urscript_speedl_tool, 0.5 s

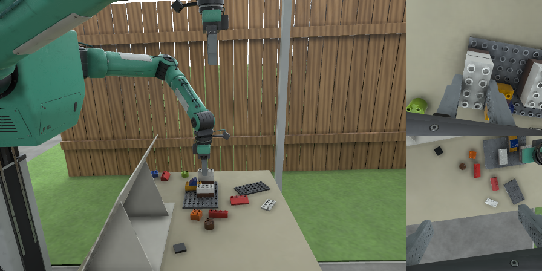R 24 17 780, 0 100 0, 0 0 100, 110. L -9 456 1011, 0 100 0, -3 0 -100, 31. Base. Camera 521, -1 29 96, 100 4 0

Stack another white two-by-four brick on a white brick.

speedl(in_tool([-0.001, 0.000, 0.000, 0.00, 0.00, 0.00]), a=5) # right
rq_move(0) # right
speedl(in_tool([0.001, 0.000, 0.009, 0.00, 0.00, 0.00]), a=5) # left
rq_move(206) # left
set_base([0.000, 0.000, 0.000])
